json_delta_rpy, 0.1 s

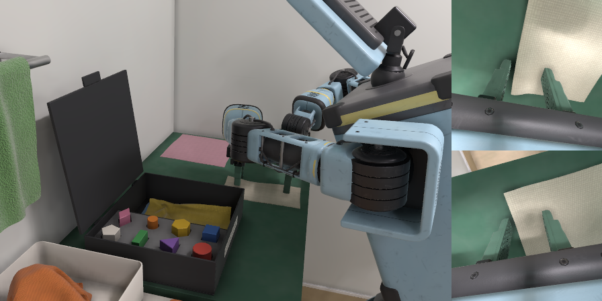R 374 -182 16, 1 0 -100, -31 95 0, 44. L 528 -132 16, 0 0 -100, -31 95 0, 44. Base. Camera -6 925 629, 45 -80 -40, -86 -51 6

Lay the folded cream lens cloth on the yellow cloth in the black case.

{"right": {"position": {"x": -0.1, "y": -0.1, "z": -1.2}}, "left": {"position": {"x": 0.0, "y": -0.1, "z": -1.2}}}
